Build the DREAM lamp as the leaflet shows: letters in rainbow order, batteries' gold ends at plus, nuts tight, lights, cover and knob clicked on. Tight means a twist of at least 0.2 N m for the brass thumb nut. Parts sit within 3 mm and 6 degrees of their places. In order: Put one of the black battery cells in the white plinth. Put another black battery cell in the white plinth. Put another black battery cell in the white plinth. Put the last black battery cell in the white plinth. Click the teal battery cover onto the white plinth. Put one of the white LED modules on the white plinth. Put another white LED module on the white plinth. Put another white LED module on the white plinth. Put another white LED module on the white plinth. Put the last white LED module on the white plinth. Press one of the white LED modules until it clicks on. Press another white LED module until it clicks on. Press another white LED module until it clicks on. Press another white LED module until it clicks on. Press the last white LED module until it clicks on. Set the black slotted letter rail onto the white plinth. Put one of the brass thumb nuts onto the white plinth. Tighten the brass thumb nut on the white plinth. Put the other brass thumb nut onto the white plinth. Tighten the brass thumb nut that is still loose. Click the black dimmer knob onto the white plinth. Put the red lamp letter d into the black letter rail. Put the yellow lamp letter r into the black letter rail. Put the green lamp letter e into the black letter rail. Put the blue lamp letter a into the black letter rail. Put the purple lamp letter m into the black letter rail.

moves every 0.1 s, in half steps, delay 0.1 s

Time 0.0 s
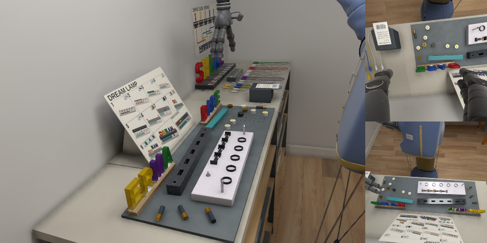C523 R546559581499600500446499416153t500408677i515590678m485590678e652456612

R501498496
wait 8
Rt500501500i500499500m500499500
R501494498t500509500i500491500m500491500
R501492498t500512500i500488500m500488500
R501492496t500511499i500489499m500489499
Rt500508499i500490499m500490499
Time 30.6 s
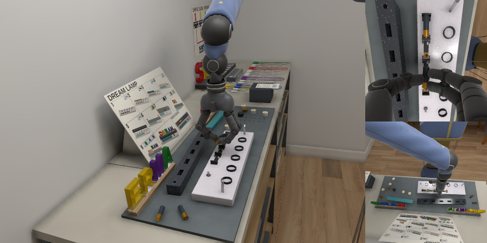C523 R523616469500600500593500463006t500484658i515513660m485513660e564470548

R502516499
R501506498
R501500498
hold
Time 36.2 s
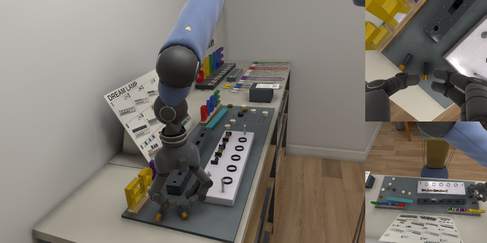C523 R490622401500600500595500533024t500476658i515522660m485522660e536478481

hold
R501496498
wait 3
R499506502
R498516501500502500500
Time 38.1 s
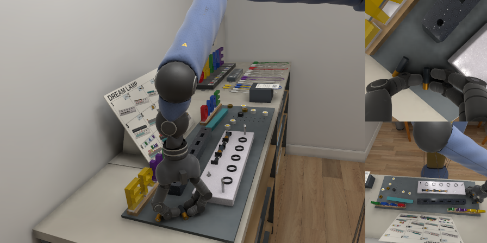C523 R490631401500600500595500532013t500482658i515518660m485517660e534490484

Ri500495500m500495500
Rt500499500i500495500m500495500
Rt500501499i500499499m500499499
Rt500505497i500497498m500497497
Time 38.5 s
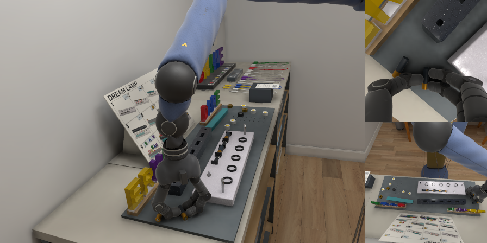C523 R490631401500600500595500532009t500482659i515514660m485513661e534490484

Rt500509495i500496497m500495496
Ri500495497m500494497
Rt500508496i500493497m500493497
Rt500508496
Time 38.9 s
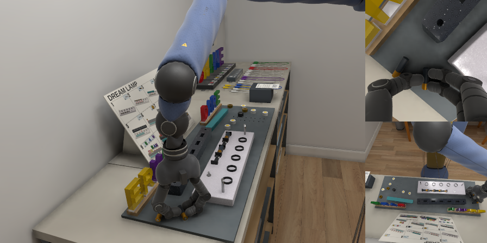C523 R490631401500600500595500532006t500484658i515513659m485512659e534490484

hold
hold
R502482501t500509495
R503462503
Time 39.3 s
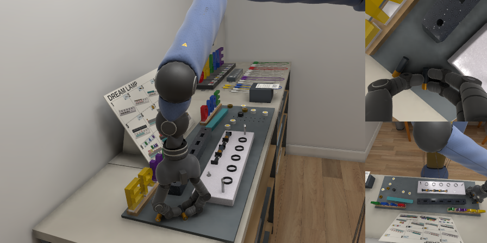C523 R490631401500600500595500532006t500484658i515512660m485512660e534489484

R508432515500504500500
R516412532500508500500
R529412558500514500500
R540424584500520500500e533446590
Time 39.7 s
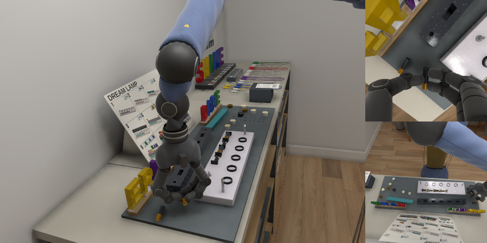C523 R491618405500600500596501529006t500484658i515513660m485512660e537481490

R548446601501524498500e537460604
R551462606501528498500e540474609
R554478611501528498500e543488612
R554488611501528498500e546494609
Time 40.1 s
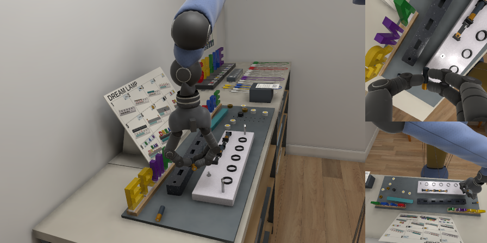C523 R502606428499600499600501510006t500484658i515513660m485512660e547471518

R556498611501528498500e549502605
R554504609501528498500e552506602
R554512609501528498500
R554516609501526498500
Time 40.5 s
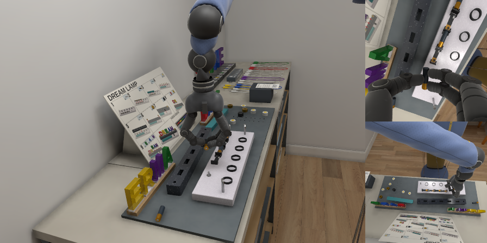C523 R514606452499600499599501489006t500484658i515513660m485512660e559471541

R553524607502526499500e561520594
R550530602502526499500e559518583
R543532583502522499500
R532532563501516498500
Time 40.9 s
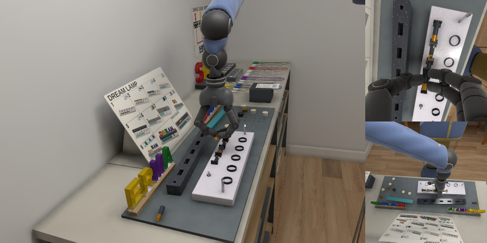C523 R524611472499600500596501472006t500484658i515513660m485512660e569474556

R521528537501510498500
R508520517
R503512503
hold
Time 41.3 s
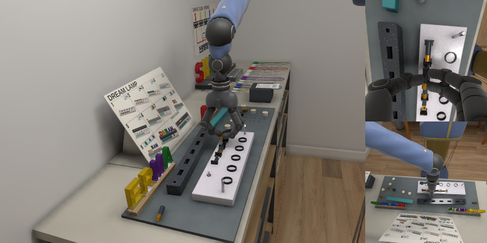C523 R528617482500600499593500464006t500484658i515513660m485512660e575479564

R501500496502500501500
hold
hold
hold
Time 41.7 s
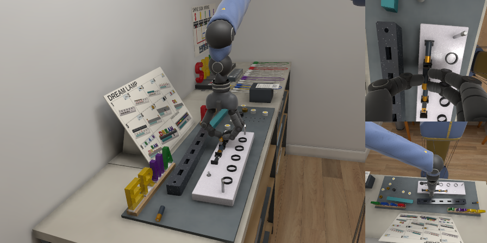C523 R528618482500600500593500464006t500484658i515513660m485512660e574480564

hold
R503500497495500503500
R503502497489500503500
R505502497486500504500
R503502497486500506500
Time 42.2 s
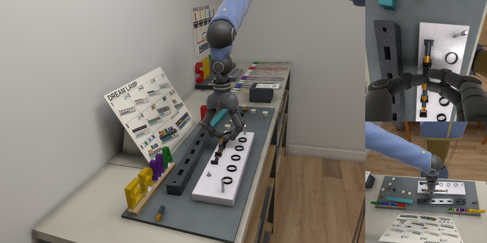C523 R528619482498600495593500464006t500484658i515513660m485512660e579482569

R504506495488500505500
R503506497491500504500
R502506499493500502500
R503504503
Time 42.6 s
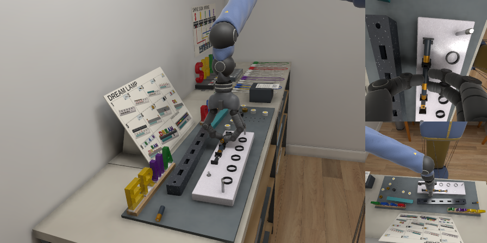C523 R529621482495599487593500464006t500484658i515513660m485512660e584486574

R503504503502500499500
R502504501509500498500e479492479
R501508498514500496500
R501510496516500494500
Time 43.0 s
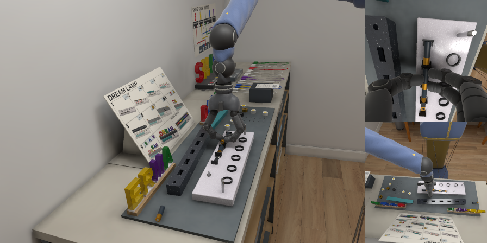C523 R529622482496599490594500465006t500484658i515513660m485512660e580485570

R501510496516500494500
R499506498514500496500
R501502498
hold
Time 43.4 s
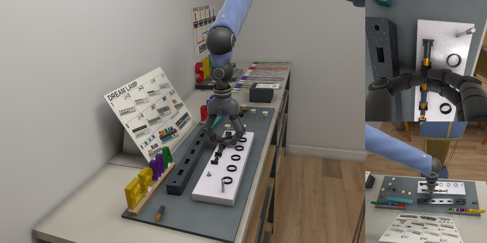C523 R529624482500600500593500464006t500484658i515512659m485512660e573483564

hold
Rt500504498i500496498m500497499
Rt500499500i500499500m500499500
Rt500498500i500501500m500501500
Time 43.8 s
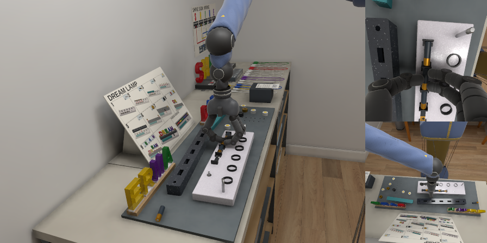C523 R529624483500600500593500464006t500484658i515512659m485512659e573483563

Rt500498500i500503500m500503500
Rt500497499i500505500m500505500
Rt500495500i500508501m500508501
Rt500497500i500508501m500509501
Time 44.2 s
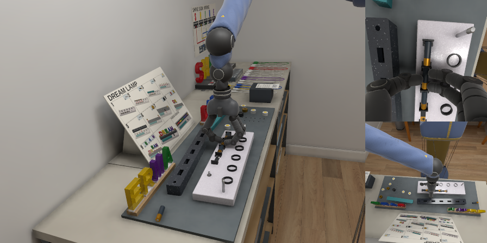C523 R529624483500600501593500464012t500481658i515515658m485514658e573483563

Ri500508502m500508502
Ri500507502m500507502
R501498496i500501501m500501501
Ri500498500m500498500
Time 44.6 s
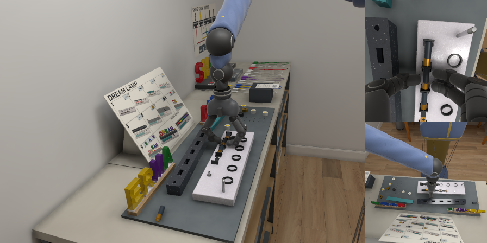C523 R529624483500600501593500464023t500478658i515523660m485523660e573484563

hold
hold
R499482496
R495466488502498501500
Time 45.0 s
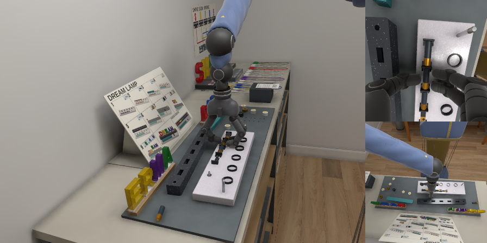C523 R529624482500600500593500464020t500478658i515521660m485521660e573484563

R479450463501496502500
R462444437501494502500e467462449
R445448414503492505500
R437462401502490507500
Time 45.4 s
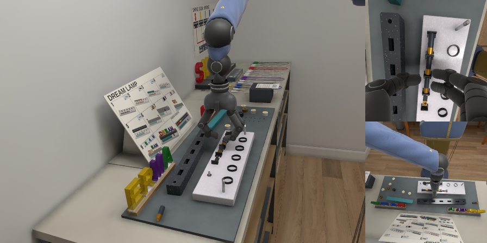C523 R523614474498600501595502468020t500478658i515521660m485521660e566475553

R434476396502488509500e441492415
R432482395502488509500e441496408
R434488394502490509500e444498405
R434494394502490509500
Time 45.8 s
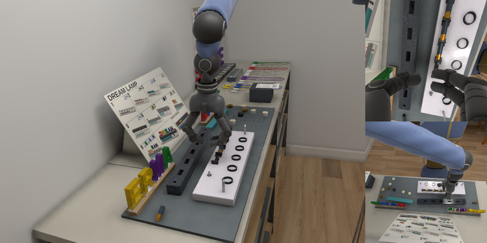C523 R510609455494600503597507475020t500478658i515521660m485521660e556474538

R433500393502488509500
R433504393500488508500
R434510396499488510500e458522405
R434514396499490510500e463520404
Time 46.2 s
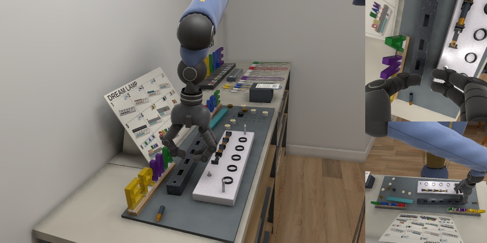C523 R493609429488599503598512484020t500478658i515521660m485521660e543476512

R434520396499490510500e465526403
R437526401499490510500
R448534419500490508500
R461538439500494506500
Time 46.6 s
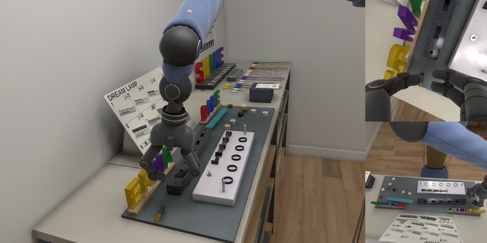C523 R479614408482598502598518491020t500478658i515521660m485521660e537482491

R479534465498496506500
R494526486
R500514500
R501506502
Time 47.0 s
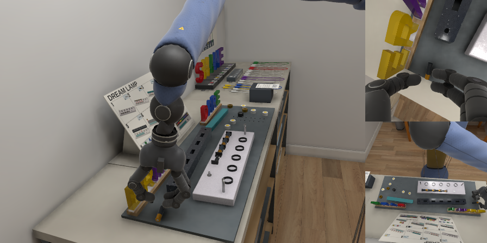C523 R475621402480598501598520494020t500478658i515521660m485521660e535487486

hold
hold
hold
hold
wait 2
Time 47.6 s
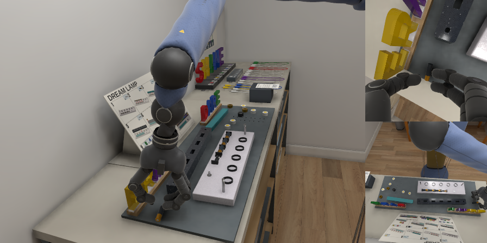C523 R475622402479598501598521494020t500478658i515521660m485521660e535488487

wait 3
R504508501502500501500
R504518501
R504528499
R502534499
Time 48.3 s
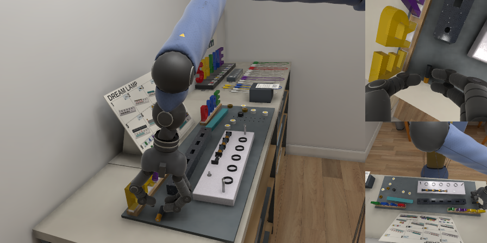C523 R475626402479598502598521494020t500478658i515521660m485521660e534490486

R502528499
R500518500
hold
hold
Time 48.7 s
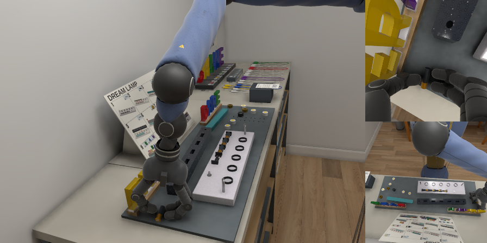C523 R475630402479598502598521494020t500478658i515520660m485520660e534493486

Rt500503500i500496500m500496500
Rt500504500
Ri500495500m500495500
R502498499t500503500i500495500m500496500
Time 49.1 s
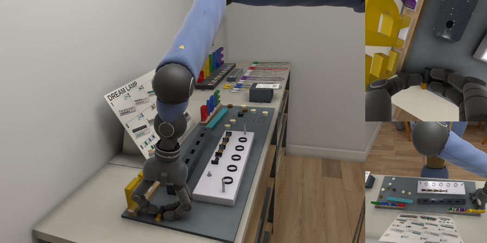C523 R475630402479598502598521494014t500481658i515517660m485517660e534493486

Rt500503500i500496500m500496500e501498498
Rt500499500i500495500m500496500
Rt500498500i500501500m500496500
Rm500496500
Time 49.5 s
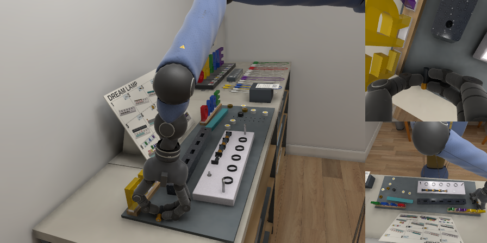C523 R475630402479598502598521494009t500482659i515513660m485513660e534493485

Rm500495500
Rt500501500i500499500m500501500
Rt500505498i500496499m500499499
Rt500508496i500493497m500497497
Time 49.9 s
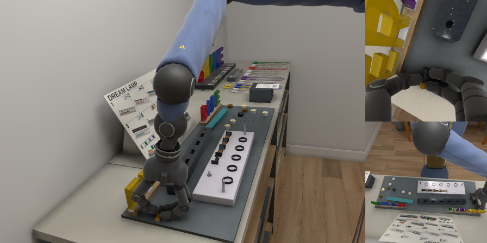C523 R475630402479598501598521494009t500481659i515514660m485510660e534493485

Rt500508496m500495497
Rt500508496i500495498m500493497
Rt500509496i500495498
Rm500492496
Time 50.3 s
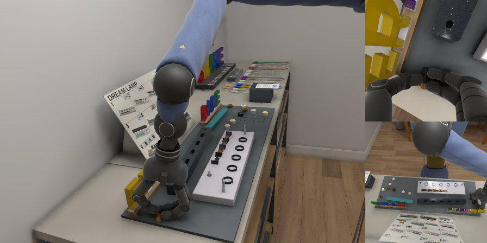C523 R475630402479598501598521494007t500483659i515512659m485511660e534493485

Rt500510495i500494498m500491496
R502496499
R502484501500502500500
R507468506
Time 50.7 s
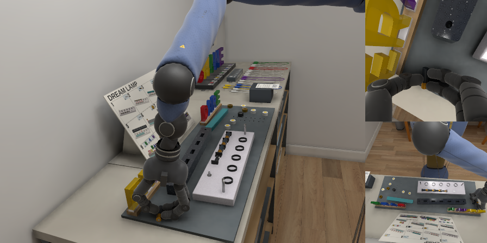C523 R475630402479598502598521494006t500483659i515512660m485511660e534493485

R523450527501504498500
R543440552500508494500
R558442575498512491500e523460581
R569450588499512489500e528462591
